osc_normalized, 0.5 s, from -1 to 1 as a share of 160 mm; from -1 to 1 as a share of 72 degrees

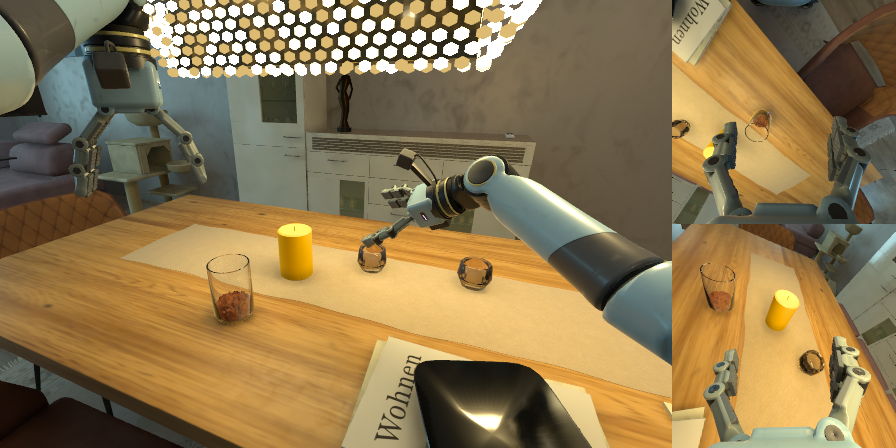R 686 -343 208, 79 39 -47, 59 -71 40, 104. L 628 29 327, 0 0 -100, 0 100 0, 104. Camera 159 -36 437, 86 -36 -37, -39 -92 0

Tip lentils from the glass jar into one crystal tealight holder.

[0.219, 0.862, -0.080, 0.186, 0.074, -0.042, -1.00, 0.000, 0.000, 0.000, 0.000, 0.000, 0.000, -1.00]
